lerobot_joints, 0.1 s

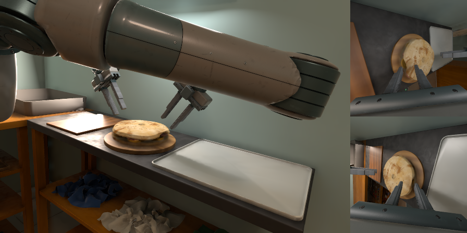R joints 58 68 -58 112 -77 68 -131, 550 -288 113, 12 58 -81, -17 -79 -59, 41. L joints 91 26 -99 94 -65 53 45, 601 -45 113, -12 -58 -81, -17 -79 59, 41. Torso joints 657. Base. Camera -198 -564 307, 92 32 -22, 34 -94 8
{"right_j1.pos": 58.4, "right_j2.pos": 68.2, "right_j3.pos": -57.6, "right_j4.pos": 112.2, "right_j5.pos": -76.7, "right_j6.pos": 68.1, "right_j7.pos": -130.9, "right_grip.pos": 32, "left_j1.pos": 91.4, "left_j2.pos": 26.1, "left_j3.pos": -99.4, "left_j4.pos": 93.5, "left_j5.pos": -64.7, "left_j6.pos": 52.9, "left_j7.pos": 44.9, "left_grip.pos": 32, "t1.pos": 657.0, "forward.pos": 0.0, "left.pos": 0.0, "turn_left.pos": 0.0}

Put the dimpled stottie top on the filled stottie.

{"right_j1.pos": 69.1, "right_j2.pos": 67.5, "right_j3.pos": -58.7, "right_j4.pos": 113.0, "right_j5.pos": -76.7, "right_j6.pos": 80.0, "right_j7.pos": -124.4, "right_grip.pos": 34, "left_j1.pos": 99.9, "left_j2.pos": 25.1, "left_j3.pos": -100.6, "left_j4.pos": 93.7, "left_j5.pos": -63.0, "left_j6.pos": 60.0, "left_j7.pos": 49.0, "left_grip.pos": 35, "t1.pos": 658.1, "forward.pos": -0.1, "left.pos": 0.1, "turn_left.pos": 0.0}
